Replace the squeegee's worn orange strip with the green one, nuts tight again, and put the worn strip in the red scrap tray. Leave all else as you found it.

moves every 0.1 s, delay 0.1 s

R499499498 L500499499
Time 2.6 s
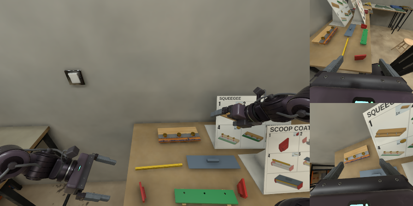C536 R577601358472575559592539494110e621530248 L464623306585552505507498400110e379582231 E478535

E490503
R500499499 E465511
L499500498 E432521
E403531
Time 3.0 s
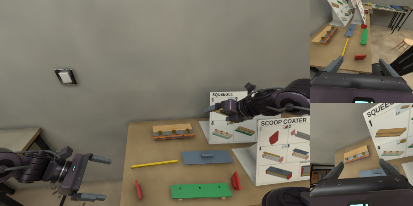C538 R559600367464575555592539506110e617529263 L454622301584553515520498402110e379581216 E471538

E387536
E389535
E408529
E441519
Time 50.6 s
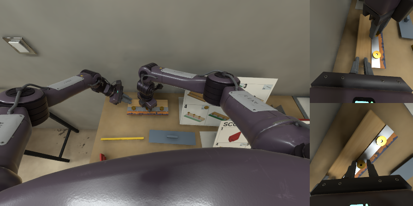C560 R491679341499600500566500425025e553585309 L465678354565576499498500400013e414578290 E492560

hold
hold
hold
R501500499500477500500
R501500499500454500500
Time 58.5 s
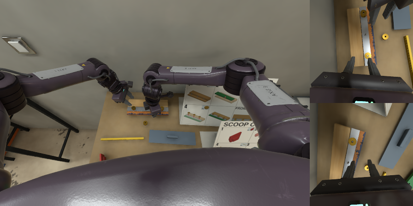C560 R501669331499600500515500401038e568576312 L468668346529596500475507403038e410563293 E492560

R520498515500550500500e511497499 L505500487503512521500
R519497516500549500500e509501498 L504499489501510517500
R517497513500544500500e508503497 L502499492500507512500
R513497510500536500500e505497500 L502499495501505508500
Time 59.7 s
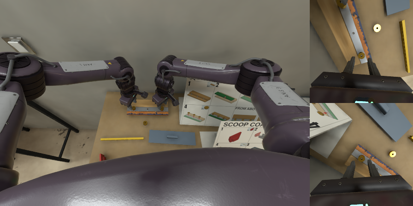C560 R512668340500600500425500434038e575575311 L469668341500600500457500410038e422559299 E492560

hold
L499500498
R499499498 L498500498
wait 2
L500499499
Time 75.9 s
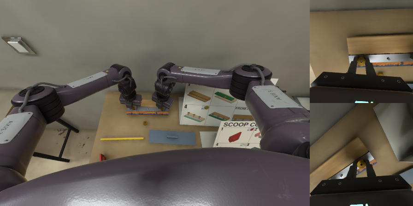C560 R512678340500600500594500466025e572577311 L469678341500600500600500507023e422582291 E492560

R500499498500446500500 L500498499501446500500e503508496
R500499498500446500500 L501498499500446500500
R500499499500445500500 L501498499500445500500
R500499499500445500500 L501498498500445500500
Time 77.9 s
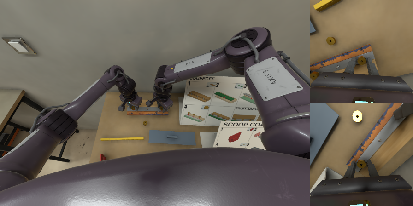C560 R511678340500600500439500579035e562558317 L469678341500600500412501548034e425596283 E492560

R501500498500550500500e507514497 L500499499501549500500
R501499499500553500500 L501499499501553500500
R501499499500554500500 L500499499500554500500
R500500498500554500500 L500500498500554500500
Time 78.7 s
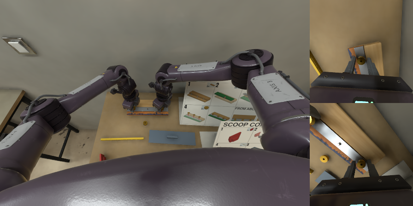C560 R512678340500600499581500559035e570572313 L469679341500600500551500586034e422587288 E492560

R500500498500554500500 L500499498500554500500
R500499498500554500500 L500499499501554500500
R500499499500555500500e499511496 L500499499501554499500
R500500499500554500500 L500499499500555500500
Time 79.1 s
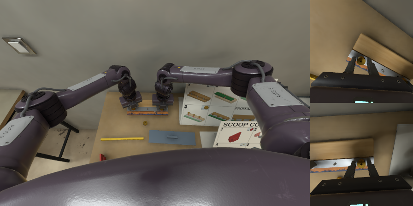C560 R511679340499600500598500479035e572578310 L469678341500600500598500521034e421582291 E492560

R500499499500554499500 L500499499500555500500
R500499499500554499500 L500499499500554500500
R500499499500554500500 L499499498500554500500
R500500499500555500500 L500499499500554500500
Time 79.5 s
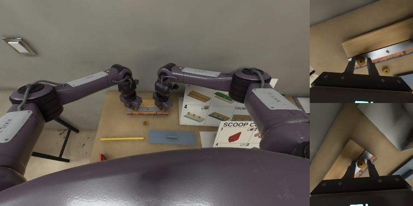C560 R511679340500600500550500414035e573583307 L469679341500600500581500441034e422576294 E492560

R500500499500555500500 L500499499500554500500
R499499498500554500500 L500499498500555500500
R500499498500554500500 L500499498500555500500
R500499499500552500478e497508496 L500499499500552500479e509484508
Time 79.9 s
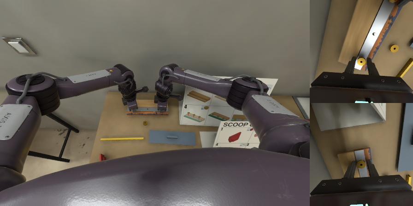C560 R511679340499600500469500405035e573589304 L469679341500600500510500400034e424570297 E492560

R500500499500540500500 L500499499500540500500
R500499499500525500500 L500499499500525500500
R500499499500513500500 L499499498500512500500
hold
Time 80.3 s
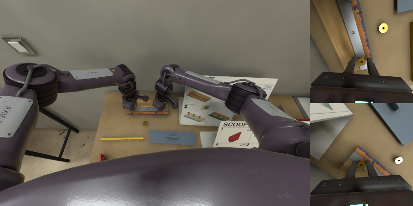C560 R511679340499600500426499433025e573591303 L469678341500600500458500409024e426566298 E492560

hold
hold
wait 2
R500499499501479500500 L500499499500480500500
R500499499501459500500 L500499499500459500500
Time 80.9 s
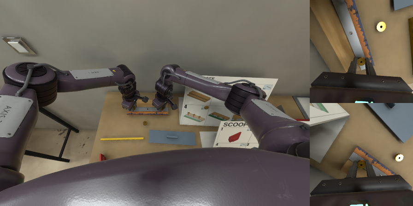C560 R511679340499600500427499431024e573590303 L469678341500600500461500408023e425567298 E492560

R500499499500450499500 L500499499500450500500
R499499498500447499500 L499499499500447500500
R499499498500446500500 L499499499500446499500
R500499498500445500500 L500499498500446500500
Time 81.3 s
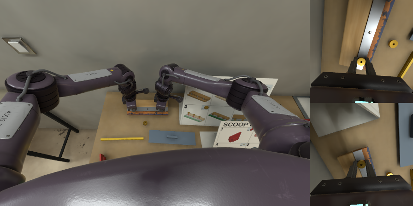C560 R511678340500600500496500400024e573586306 L469678341500600500537500407023e423573295 E492560

R500499498501445500500e497485509 L500499498500445500500
R500499498500446500500 L500499498500445500500
R500499499500446500500 L500499499500446500500
R500499499500445500500 L500499499500446500500
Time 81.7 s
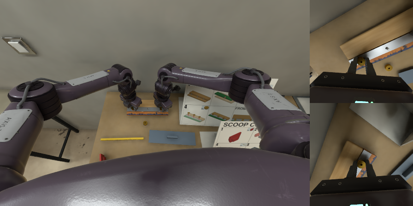C560 R512679340500600500572500430024e572580309 L469678341500600500594500465023e422579292 E492560

R500499499500445500500 L501499499500445500500
R500499499500446500500 L501499499500445500500
R500499499500446500500 L501499499500446500500
R500499499500446500500 L501499499500446500500
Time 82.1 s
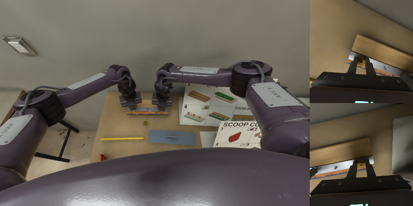C560 R512679340500600500600500507024e571574312 L469678341500600500588500547023e422585290 E492560

R500499499500446500500 L501499498500446500500
R500499499500445500500e490484507 L501499498500446500500
R500499499500445500500 L502499499500446500500
R500499499500446500500 L502499499500445500500
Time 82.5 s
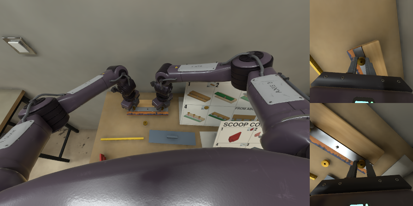C560 R512678340500600500561500579024e568567315 L469678341500600500525500597023e423590287 E492560

R500499499500446500500 L502499499500445500500
R500499499500445500500 L502499499500446500500
R500499499500445500500 L502499499500446500500
R500499499500448500500 L501499499500448500500
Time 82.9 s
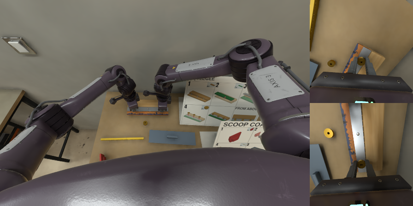C560 R512678341500600500482500598024e564561317 L469678341500600500444500583023e425595284 E492560

R500499499500460500500 L501499499500460500500
R500499499500475500510 L501499499500475500511
R500499499500488500500 L501499499500488500500
L501499499500496500500
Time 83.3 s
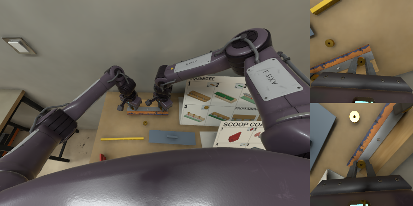C560 R512678341500600500435500576024e561557318 L469678341500600500410500544023e426597282 E492560

hold
R501499499500500500500
hold
R500499499500504500500 L500499498500504500500
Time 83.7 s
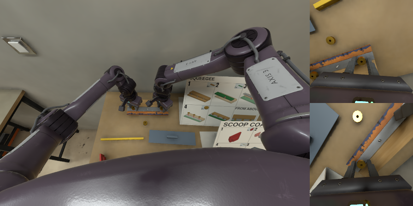C560 R512678340500600500434500575034e561557317 L469678341500600500409500542034e426597282 E492560

R500499499500521500500 L500499498500521500500
R500499499500539500500 L499499499500539500500
R501500498500549500500 L499499499500549500500
R501500499500553500500 L500499499500553500500
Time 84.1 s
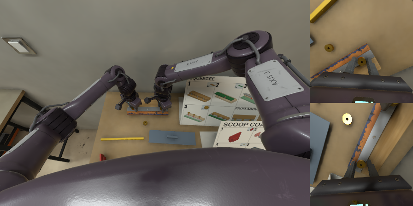C560 R511678340500600500470500595034e565562317 L469678341500600500434500575034e425594284 E492560

R501499499500554500500 L500499499500554500500
R500499499500554500500 L500499499500554500500
R500500498500554500500e504513496 L500499499500554499500
R500500498500554500500 L500499499500554499500
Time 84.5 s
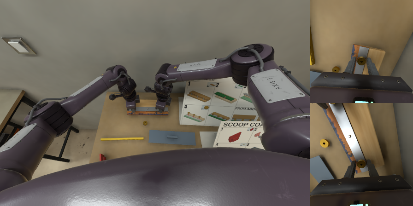C560 R511678340500600500550501587034e568568314 L469678341500600500511500599034e423590287 E492560

R500499499500555500500 L499499498500555500500
R500499499500555499500 L500498498501555500500e500485510
R500500499500554499500 L501499499501554500500
R500500499500554500500 L500499499500554500500
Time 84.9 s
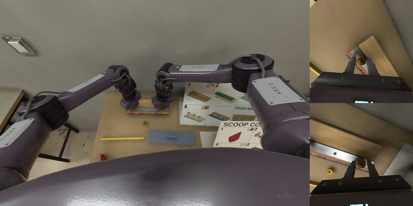C560 R511678340500600500598500521034e570575312 L469678341500600500581500558034e422584290 E492560

R501499499500554500500 L500499498500554500500
R500499498500554500500 L500499499500554499500
R500500498500554500500 L500499499500555500500
R500500499500555500500 L500499499500555500500
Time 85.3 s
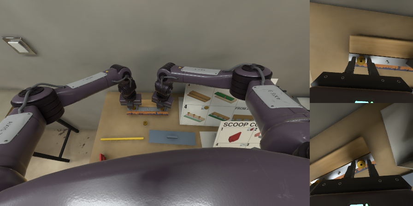C560 R511678340500600499581500442034e572581309 L469678341500600500598500479034e422578293 E492560

R500499499500555500500 L500499498500554500500
R500499499500554500500e498509496 L500499499500554500500
R500499499500554500500 L500499499500554500500
R500499499500554499500 L499499499500554500500
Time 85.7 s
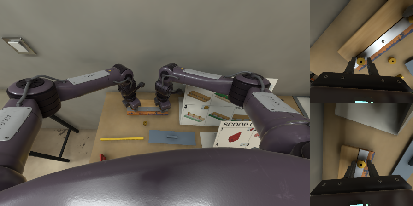C560 R511678340499600500511500401034e573586306 L469678341500600500550500413034e423572296 E492560

R500500498500554499500 L500499499500554500500
R499499498500552500478 L500499499500552500479
R500499498500540500500 L499499498500540500500
R500500499500526500500 L500499498500526499500
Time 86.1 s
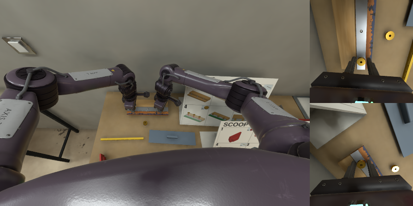C560 R512678340500600500437500423034e573591303 L469678341500600500473500404034e425567298 E492560

R499500499500513500500 L500499499500513499500
R499499499
hold
hold
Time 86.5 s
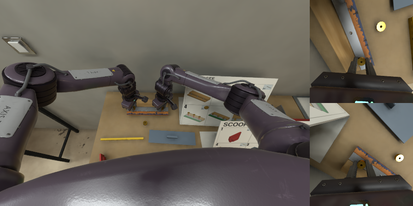C560 R512679340500600500425500434024e572591302 L469678341500600500457500410023e425566298 E492560

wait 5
L499500499
hold
hold
R499498499501480500500 L499500499500479500500
R499498499501459500500 L499500499500459500500
R500498499500450500500 L500500498500450500500
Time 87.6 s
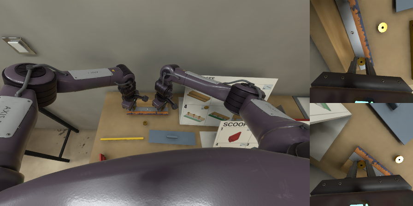C560 R511679340500600500440500420024e572590304 L469678341500600500478500402023e424568297 E492560

R500498498500447500500 L500500498500446500500
R500498498500445500500e497486509 L500500498500445500500
R500498498500445500500 L500500498500446500500
R500498499500446500500 L500500498500446500500
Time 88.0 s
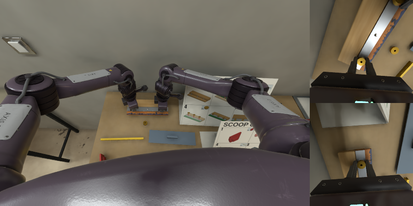C560 R512679340500600500518500402024e573584307 L469678341500600500556500417023e422575295 E492560

R500498499500446500500 L500500498500445500500
R500498499500446500500 L500500498500445500500
R500498498500445500500 L500500498500446500500
R500498498500445500500e494484509 L500500498500446500500
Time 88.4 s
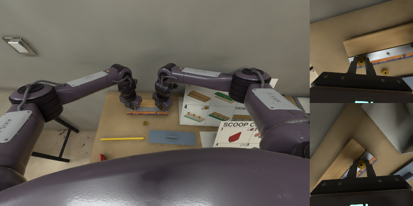C560 R512679340500600500585500447024e572579310 L469678341500600500599500486023e422581292 E492560

R500498498500446500500 L500500498500445500500
R500498499500446500500 L501500498500445500500
R500498499500445500500 L501500498500446500500
R500498499500445500500 L501500499500446500500
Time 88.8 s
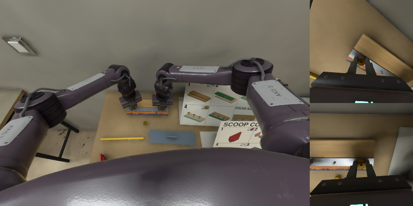C560 R511678340500600500596500528024e570572313 L469678341500600500577500564023e422586289 E492560

R500498499500446500500 L501500499500445500500
R500498499500446500500 L501500499500445500500
R501498499500445500500 L501500499500446500500
R501498499500445500500 L501500499500446500500
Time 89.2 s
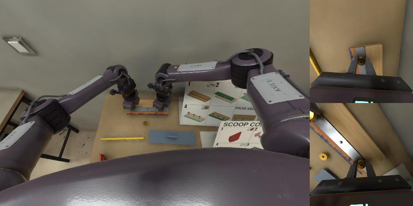C560 R511678340500600500544500590024e567566315 L469678341500600500504500600023e423591286 E492560

R500498499500446500500e488482505 L501500499500446500500
R500498499500446500500 L501500498500446500500
R500498499500448500500 L500500498500448500500
R500498499500460500500 L500500499500460500500
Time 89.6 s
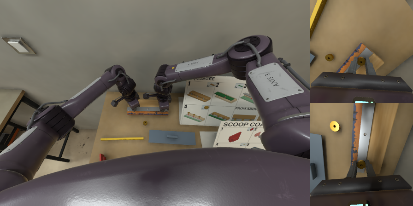C560 R511678340500600500463500593024e563559317 L469678341500600500429500570023e425596283 E492560

R500498499500475500510 L500500499500474500511
R500498499500488500500 L500500499500487500500
hold
hold
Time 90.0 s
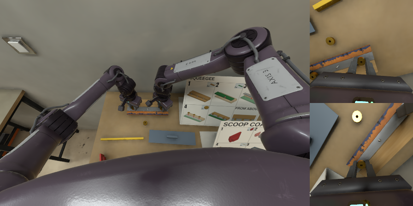C560 R511678340500600500434500576026e561557318 L469678341500600500409500542023e426597282 E492560

R500499499500500500500
hold
R501499499500504500500 L501498498500504500500
R501499499500523500500 L501498498500523500500
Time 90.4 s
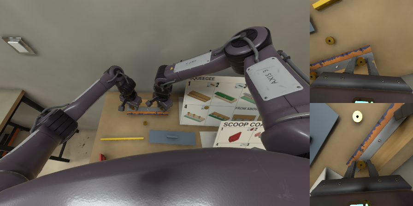C560 R511678340500600500435500576034e561557317 L469678341500600500410500543034e426597282 E492560

R500499498500544500500 L500499499501544500500
R501500498500553500500 L499499499501553500500
R501500499500554500500 L500499499500554500500
R501500499500555500500 L500499499500555500500
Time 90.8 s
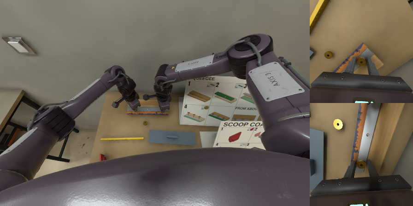C560 R512678340500600500495500600034e566564316 L469678341500600500455500589034e424593285 E492560

R500500499500554500500 L500499499500555500500
R500499499500554500500 L500499499500554500500
R500499499500554499500 L500499499500554500500
R501500499500555499500 L499499498500555500500
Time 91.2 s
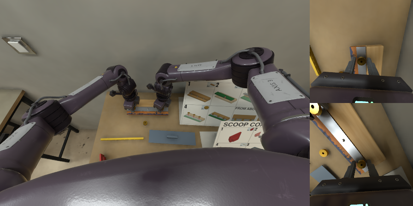C560 R512678340500600500571501571034e569571314 L469678341500600500536500593034e423588288 E492560

R500500498500554500500 L500499499500554500500e500485509
R500499498500554500500 L500499499500554500500
R500499499501555500500e499511496 L500499499500554500500
R500500499501554500500 L500499498500554500500
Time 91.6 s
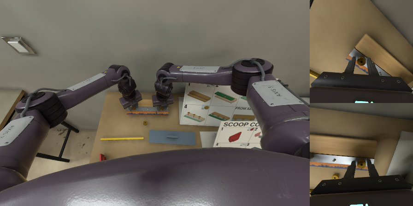C560 R512678340500600499600500495034e572576311 L469678341500600500593501536034e422582291 E492560

R500500499500552500478 L500499499500553499479
R500500498500543500500 L500499499500543499500
R499499499500531500500 L500499499501530500500
R500499499500516500500 L500499498500516500500
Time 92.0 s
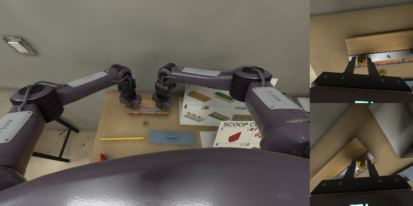C560 R511679340500600500572500431034e572581309 L469679341500600500594500466026e422578293 E492560

L500499499500505500500
hold
R500499499500500500500
hold
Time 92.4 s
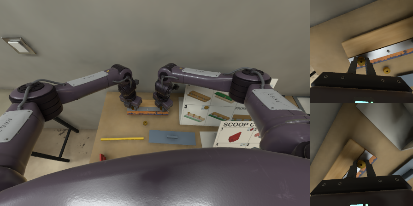C560 R512679340500600500566500424024e573582308 L469679341500600500590500457023e422578293 E492560

hold
R500499499500477500500 L500499498500477500500
R500499499500453500500 L500499499500453500500
R500499499500446500500 L500499499500446500500
R500499498500446500500 L500499499500446500500
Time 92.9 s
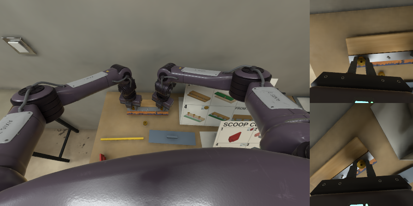C560 R512679341500600500592500461024e572578310 L469679341500600500600500502023e422582291 E492560

R500499498500445500500 L500499498500446500500
R500499498500445500500e492484508 L500499498500446500500
R500499498500446500500 L499499498500446500500
R500499499500446500500 L499499499500445500500
